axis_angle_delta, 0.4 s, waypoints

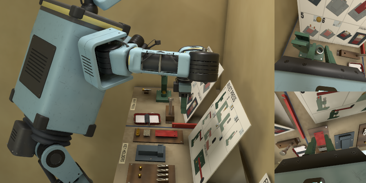R 369 -280 141, 1 0 -100, -60 -80 0, 30. L 571 127 151, 57 -42 -71, -59 -81 0, 29. Base. Camera -609 -1431 781, 51 78 -35, 84 -54 1

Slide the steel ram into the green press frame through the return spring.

right position: 0.0 -0.1 0.0
left position: -2.2 0.2 2.5; rotation: 0.50 0.85 0.17 0.1
base: 0.0 0.0 0.0
